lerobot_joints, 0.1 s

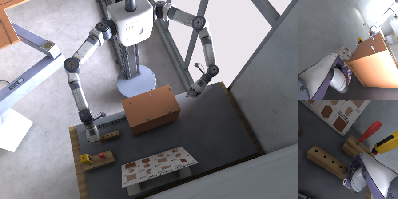R joints 90 61 -110 57 97 -37 6, 663 -560 63, 0 0 -100, 99 -16 0, 1, tips 18 34 106, 19 57 107, 6 43 72, -10 40 64, -21 39 58. L joints 105 24 -133 53 25 51 86, 719 80 221, 12 -55 -83, -33 77 -55, 0, tips 21 -44 80, 18 -48 125, 6 -44 74, -10 -40 66, -22 -38 59. Torso joints 711. Base. Camera 1126 -419 1412, -38 20 -90, 46 89 0
{"right_j1.pos": 90.4, "right_j2.pos": 60.6, "right_j3.pos": -110.3, "right_j4.pos": 57.4, "right_j5.pos": 97.1, "right_j6.pos": -36.7, "right_j7.pos": 6.5, "right_grip.pos": 1, "right_thumb_x.pos": 17.8, "right_thumb_y.pos": 34.0, "right_thumb_z.pos": 105.8, "right_index_x.pos": 18.7, "right_index_y.pos": 57.0, "right_index_z.pos": 107.0, "right_middle_x.pos": 5.9, "right_middle_y.pos": 43.2, "right_middle_z.pos": 72.3, "right_ring_x.pos": -9.5, "right_ring_y.pos": 40.1, "right_ring_z.pos": 64.2, "right_little_x.pos": -21.0, "right_little_y.pos": 39.2, "right_little_z.pos": 58.0, "left_j1.pos": 104.8, "left_j2.pos": 24.0, "left_j3.pos": -133.1, "left_j4.pos": 53.1, "left_j5.pos": 25.0, "left_j6.pos": 50.9, "left_j7.pos": 85.9, "left_grip.pos": 0, "left_thumb_x.pos": 21.4, "left_thumb_y.pos": -44.4, "left_thumb_z.pos": 80.3, "left_index_x.pos": 17.6, "left_index_y.pos": -47.8, "left_index_z.pos": 124.6, "left_middle_x.pos": 5.9, "left_middle_y.pos": -43.5, "left_middle_z.pos": 74.1, "left_ring_x.pos": -9.7, "left_ring_y.pos": -40.2, "left_ring_z.pos": 65.8, "left_little_x.pos": -22.5, "left_little_y.pos": -38.3, "left_little_z.pos": 59.4, "t1.pos": 710.5, "forward.pos": 0.0, "left.pos": 0.0, "turn_left.pos": 0.0}

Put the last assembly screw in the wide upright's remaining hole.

{"right_j1.pos": 91.6, "right_j2.pos": 61.1, "right_j3.pos": -110.0, "right_j4.pos": 58.0, "right_j5.pos": 96.5, "right_j6.pos": -38.0, "right_j7.pos": 6.8, "right_grip.pos": 0, "right_thumb_x.pos": 18.0, "right_thumb_y.pos": 34.3, "right_thumb_z.pos": 105.9, "right_index_x.pos": 18.7, "right_index_y.pos": 55.9, "right_index_z.pos": 107.4, "right_middle_x.pos": 5.9, "right_middle_y.pos": 43.1, "right_middle_z.pos": 70.6, "right_ring_x.pos": -9.5, "right_ring_y.pos": 41.1, "right_ring_z.pos": 62.5, "right_little_x.pos": -20.7, "right_little_y.pos": 39.2, "right_little_z.pos": 57.8, "left_j1.pos": 104.8, "left_j2.pos": 24.0, "left_j3.pos": -133.1, "left_j4.pos": 53.2, "left_j5.pos": 25.0, "left_j6.pos": 50.9, "left_j7.pos": 85.9, "left_grip.pos": 0, "left_thumb_x.pos": 21.3, "left_thumb_y.pos": -44.5, "left_thumb_z.pos": 80.4, "left_index_x.pos": 17.3, "left_index_y.pos": -48.0, "left_index_z.pos": 124.3, "left_middle_x.pos": 5.9, "left_middle_y.pos": -43.5, "left_middle_z.pos": 74.2, "left_ring_x.pos": -9.7, "left_ring_y.pos": -40.7, "left_ring_z.pos": 66.6, "left_little_x.pos": -22.1, "left_little_y.pos": -38.8, "left_little_z.pos": 59.8, "t1.pos": 710.5, "forward.pos": 0.0, "left.pos": 0.0, "turn_left.pos": 0.0}
